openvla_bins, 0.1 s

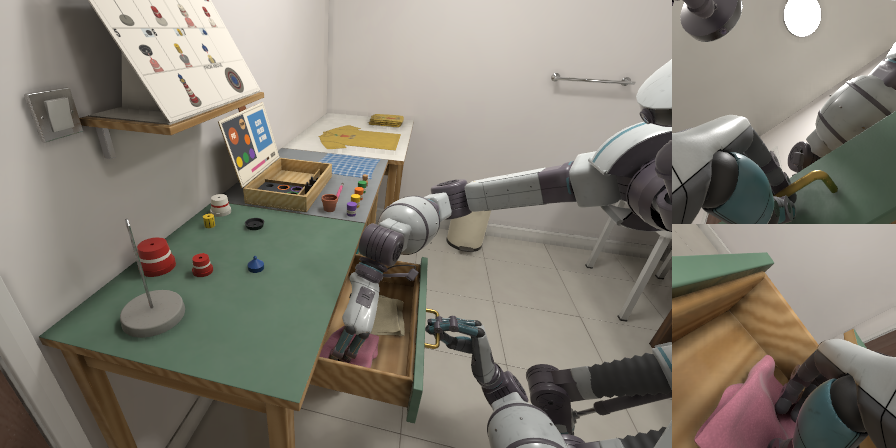R 18 283 828, -37 79 49, -21 44 -87, 29, tips 21 34 152, 30 83 154, 6 84 154. L 241 254 873, -95 -29 9, -20 83 52, 0, tips 21 -51 153, 28 -64 154, 6 -60 153. Base. Camera 1359, 3 -87 -49

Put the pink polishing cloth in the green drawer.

132 124 124 128 128 128 51 128 127 129 128 128 128 128 128 128 128 128 128 128 128 128 0 128 128 128 128 128 128 128 128 128 128 128 128
